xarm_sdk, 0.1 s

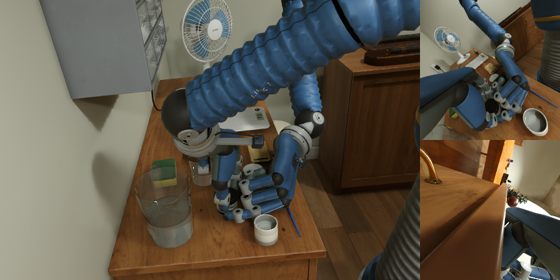R 745 117 16, 95 12 -28, -13 99 0, 23, tips 27 43 197, 27 112 200, 11 72 101, -19 69 90. L 753 122 57, 0 0 -100, 21 98 0, 47, tips 27 -38 198, 42 -110 200, 10 -111 200, -18 -69 90. Camera 759 775 578, 2 -87 -50, -99 3 -10
right.set_servo_cartesian([745.4, 117.2, 15.5, -179.1, 73.9, -171.8])
right.set_gripper_position(129)
right.move_thumb(26.7, 42.8, 197.0)
right.move_index(27.1, 111.7, 200.0)
right.move_middle(11.3, 72.3, 101.3)
right.move_ring(-18.7, 69.4, 90.0)
left.set_servo_cartesian([752.6, 122.1, 57.3, -179.8, 0.0, 168.0])
left.set_gripper_position(262)
left.move_thumb(26.7, -37.6, 197.9)
left.move_index(42.4, -110.3, 199.5)
left.move_middle(10.3, -111.4, 199.6)
left.move_ring(-18.4, -68.8, 89.9)

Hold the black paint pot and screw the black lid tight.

right.set_servo_cartesian([744.8, 118.4, 15.3, -179.2, 73.8, -170.5])
right.set_gripper_position(46)
right.move_thumb(25.8, 60.2, 193.8)
right.move_index(30.2, 87.9, 193.7)
right.move_middle(11.3, 72.3, 101.1)
right.move_ring(-18.7, 69.4, 89.9)
left.set_servo_cartesian([752.9, 122.3, 57.3, -179.8, 0.1, 166.0])
left.set_gripper_position(179)
left.move_thumb(18.5, -61.3, 192.0)
left.move_index(41.3, -99.7, 197.3)
left.move_middle(10.1, -99.6, 195.8)
left.move_ring(-18.2, -68.1, 90.4)
